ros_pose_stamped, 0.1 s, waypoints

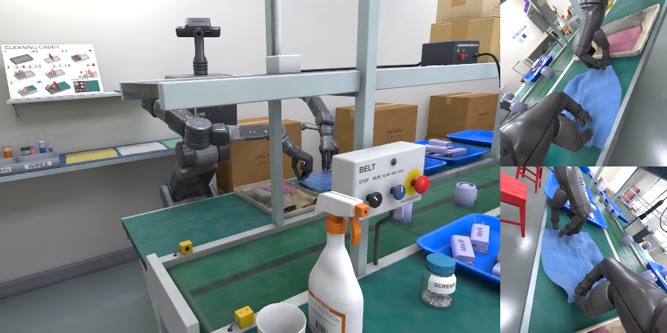R 436 238 33, 1 2 -100, 53 85 2, 0, tips 16 31 124, 22 44 124, 7 45 124, -10 43 56, -22 41 51. L 392 399 36, 3 -1 -100, -83 56 -3, 9, tips 16 -31 123, 24 -55 127, 6 -56 125, -10 -42 59, -22 -41 52. Base. Camera 1482 -620 461, -83 49 -27, 51 86 -5
right_pose: {position: {x: 0.4356, y: 0.2383, z: 0.0328}, orientation: {x: 0.275, y: 0.961, z: 0.012, w: 0.002}}
right_gripper: {position: 0.0000}
right_thumb: {thumb_x: 0.0156, thumb_y: 0.0309, thumb_z: 0.1242}
right_index: {index_x: 0.0225, index_y: 0.0444, index_z: 0.1237}
right_middle: {middle_x: 0.0072, middle_y: 0.0451, middle_z: 0.1244}
right_ring: {ring_x: -0.0100, ring_y: 0.0426, ring_z: 0.0561}
right_little: {little_x: -0.0216, little_y: 0.0414, little_z: 0.0510}
left_pose: {position: {x: 0.3916, y: 0.3991, z: 0.0362}, orientation: {x: -0.470, y: 0.882, z: -0.013, w: 0.009}}
left_gripper: {position: 0.0091}
left_thumb: {thumb_x: 0.0157, thumb_y: -0.0310, thumb_z: 0.1232}
left_index: {index_x: 0.0243, index_y: -0.0545, index_z: 0.1269}
left_middle: {middle_x: 0.0065, middle_y: -0.0557, middle_z: 0.1252}
left_ring: {ring_x: -0.0102, ring_y: -0.0418, ring_z: 0.0590}
left_little: {little_x: -0.0220, little_y: -0.0410, little_z: 0.0524}
base: {forward: 0.0000, left: 0.0000, turn_left: 0.000}

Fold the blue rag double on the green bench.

right_pose: {position: {x: 0.4356, y: 0.2385, z: 0.0322}, orientation: {x: 0.275, y: 0.961, z: 0.012, w: 0.002}}
right_thumb: {thumb_x: 0.0165, thumb_y: 0.0476, thumb_z: 0.1187}
right_index: {index_x: 0.0213, index_y: 0.0391, index_z: 0.1208}
right_middle: {middle_x: 0.0052, middle_y: 0.0392, middle_z: 0.1206}
right_ring: {ring_x: -0.0102, ring_y: 0.0428, ring_z: 0.0559}
right_little: {little_x: -0.0212, little_y: 0.0414, little_z: 0.0510}
left_pose: {position: {x: 0.3922, y: 0.3992, z: 0.0389}, orientation: {x: -0.470, y: 0.882, z: -0.012, w: 0.008}}
left_gripper: {position: 0.0470}
left_thumb: {thumb_x: 0.0149, thumb_y: -0.0145, thumb_z: 0.1247}
left_index: {index_x: 0.0243, index_y: -0.0765, index_z: 0.1259}
left_middle: {middle_x: 0.0057, middle_y: -0.0754, middle_z: 0.1260}
left_ring: {ring_x: -0.0095, ring_y: -0.0397, ring_z: 0.0622}
left_little: {little_x: -0.0209, little_y: -0.0397, little_z: 0.0562}
base: {forward: 0.0000, left: 0.0006, turn_left: 0.000}
